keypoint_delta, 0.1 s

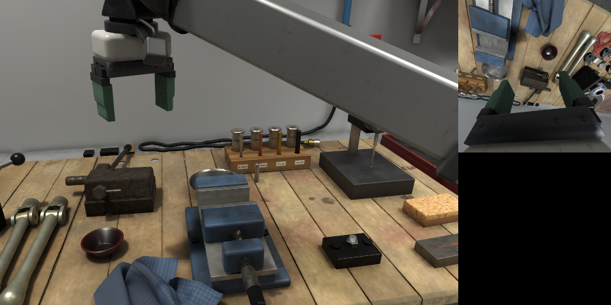R -137 145 508, -6 100 3, -78 -2 -63, 81. Camera 412, 0 40 92, 100 0 0

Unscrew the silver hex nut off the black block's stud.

R555512494507501485501502512
